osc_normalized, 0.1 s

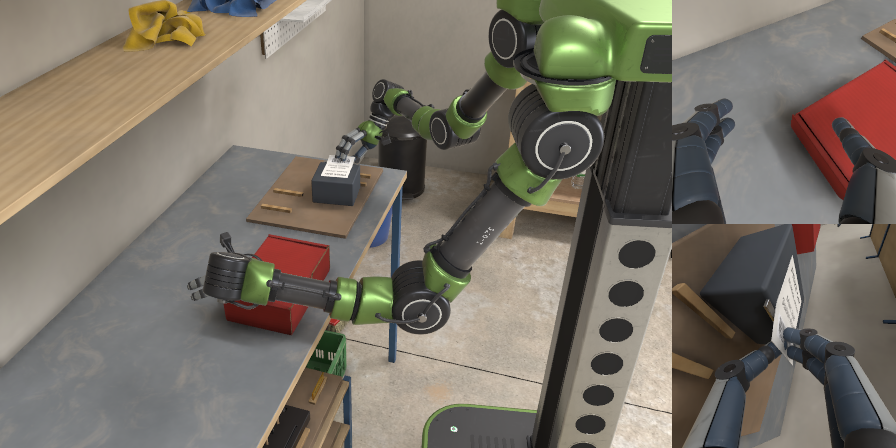R 517 -552 92, 60 72 -34, 22 26 94, 0, tips 0 -5 145, 12 7 146, -12 9 146. L 681 115 145, 56 -52 -64, -73 -68 -8, 110, tips 0 64 145, 12 -63 146, -12 -63 147. Base. Camera 265 1180 1026, 13 -82 -55, -99 -14 -2

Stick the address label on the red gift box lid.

[0.000, 0.000, 0.025, 0.000, 0.000, 0.000, 1.00, 0.000, 0.000, 0.000, 0.000, 0.000, 0.000, 0.000, 0.000, 0.000, 0.000, 0.000, 0.000, 0.000, 0.000, 0.000, -0.74, 0.000, 0.000, 0.000, 0.000, 0.000, 0.000, 0.000, 0.000, 0.000, 0.000, 0.000, 0.000]
